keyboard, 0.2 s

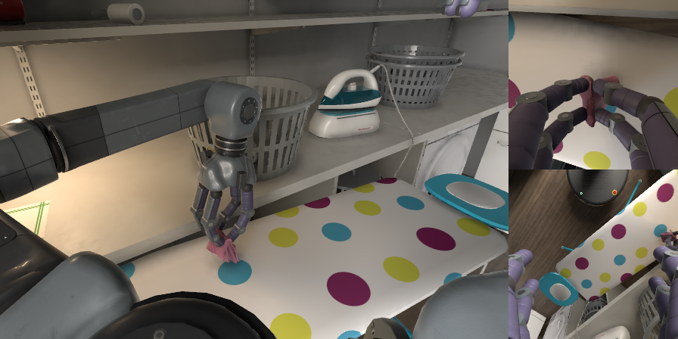R 319 -2 379, 0 100 0, -98 0 19, 151, tips 22 -87 176, 22 87 176, -22 87 176, -22 -87 176. L -73 423 516, -14 99 -10, 79 17 59, 3, tips 22 7 176, 22 -15 178, -22 -15 178, -22 11 176. Camera 464, 0 47 88, 100 1 0

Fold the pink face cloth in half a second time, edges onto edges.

L> a12 r6 s9 k5 j7 x3
